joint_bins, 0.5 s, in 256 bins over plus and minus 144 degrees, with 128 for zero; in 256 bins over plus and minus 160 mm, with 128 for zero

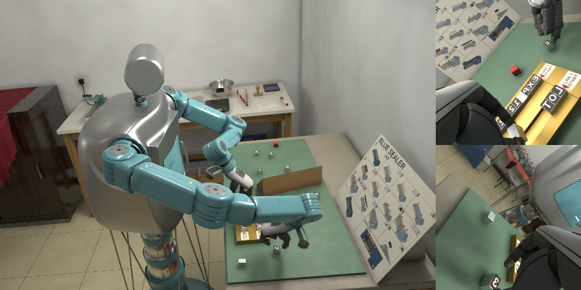R joints 87 28 -105 57 128 -90 -147, 480 -191 58, 7 24 -97, -97 24 -1, 22, tips 15 21 125, 15 73 125, 6 44 74. L joints 62 15 -83 121 31 -106 90, 356 -5 82, -13 0 -99, -99 6 13, 8, tips 15 -30 124, 17 -61 126, 7 -45 63. Torso joints 354. Base. Camera 498 -1062 912, -17 86 -48, 99 14 -10

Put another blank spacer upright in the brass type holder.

128 128 128 128 128 128 128 58 128 128 128 128 128 128 128 128 128 131 120 124 119 131 127 139 0 128 128 128 128 128 128 128 128 128 129 128 128 128
